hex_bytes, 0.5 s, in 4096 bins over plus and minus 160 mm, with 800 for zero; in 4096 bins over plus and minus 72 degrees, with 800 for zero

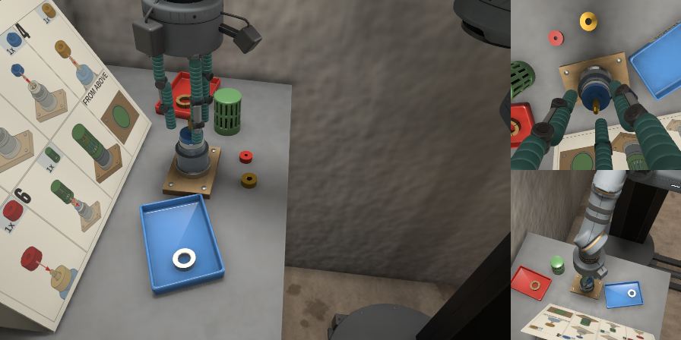R -78 373 480, 0 100 0, 41 0 -91, 47. Base. Camera 485, 5 70 71, 100 -7 0

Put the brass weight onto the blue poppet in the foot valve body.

9AD92B569800800800ABC800800800
